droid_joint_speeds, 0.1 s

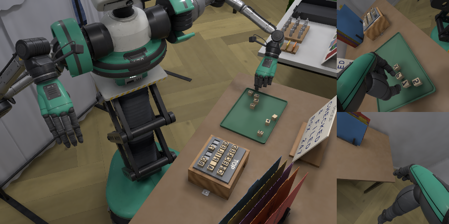R joints 24 70 23 139 80 -106 41, 351 -301 366, 1 0 -100, 100 0 1, 96, tips 15 -12 123, 21 106 124, 4 106 125, -13 107 122, -28 104 102. L joints 99 120 -114 103 124 -65 -93, 244 501 80, 2 0 -100, -49 87 -1, 12, tips 15 -28 124, 15 -66 125, 6 -43 74, -10 -40 66, -21 -39 60. Torso joints 269. Base. Camera 983 -316 954, -64 31 -70, 48 88 -5

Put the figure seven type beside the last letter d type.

[-0.01, -0.02, 0.03, 0.01, 0.00, -0.02, 0.00, 0.00, 0.000, 0.000, 0.000, 0.000, 0.000, 0.000, 0.000, 0.000, 0.000, 0.000, 0.000, 0.000, 0.000, 0.000, 0.000, 0.05, -0.17, -0.30, -0.20, 0.12, 0.08, -0.31, 0.88, 0.000, 0.000, 0.000, 0.000, 0.000, 0.000, 0.000, 0.000, 0.000, 0.000, 0.000, 0.000, 0.000, 0.000, 0.000, 0.000, 0.000, 0.000, 0.00]
